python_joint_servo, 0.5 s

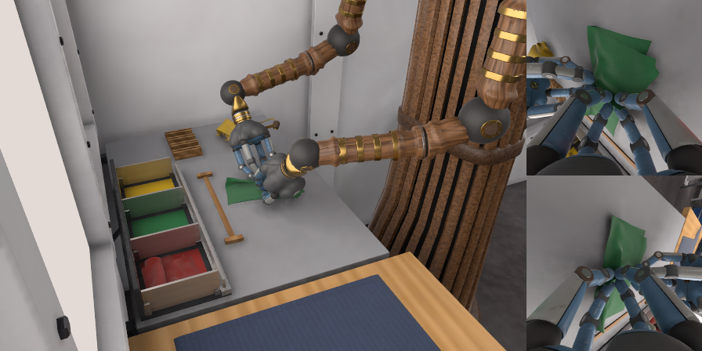R joints -61 -21 63 88 60 -85 -58, 433 -246 24, -1 66 -75, 69 55 47, 9, tips 0 -13 179, 14 0 179, 0 15 179, -17 5 179. L joints -71 -2 38 84 40 -63 -24, 456 -165 24, 1 -66 -75, -72 52 -46, 11, tips 0 15 178, 18 0 180, 0 -16 179, -17 -3 179. Torso joints 606. Base. Camera 992 818 794, -39 -74 -54, -88 48 -2
right.servo_j([-1.059, -0.367, 1.103, 1.527, 1.051, -1.488, -1.004])
right.gripper.move(0.009)
right.move_thumb(0.000, -0.013, 0.179)
right.move_index(0.014, 0.000, 0.179)
right.move_middle(0.000, 0.015, 0.179)
right.move_ring(-0.017, 0.005, 0.179)
left.servo_j([-1.231, -0.037, 0.669, 1.463, 0.692, -1.096, -0.418])
left.gripper.move(0.011)
left.move_thumb(0.000, 0.015, 0.178)
left.move_index(0.018, 0.000, 0.180)
left.move_middle(0.000, -0.016, 0.179)
left.move_ring(-0.017, -0.003, 0.179)
torso.move(0.606)
base.move(0.000, 0.000, 0.000)

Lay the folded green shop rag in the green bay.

right.servo_j([-1.065, -0.364, 1.112, 1.518, 1.047, -1.488, -1.009])
right.gripper.move(0.000)
right.move_thumb(0.000, -0.006, 0.179)
right.move_index(0.003, 0.000, 0.180)
right.move_middle(0.000, 0.004, 0.180)
right.move_ring(-0.007, 0.000, 0.179)
left.servo_j([-1.228, -0.038, 0.670, 1.458, 0.691, -1.093, -0.421])
left.gripper.move(0.000)
left.move_thumb(0.000, 0.008, 0.179)
left.move_index(0.008, 0.000, 0.179)
left.move_middle(0.000, -0.006, 0.179)
left.move_ring(-0.014, 0.000, 0.179)
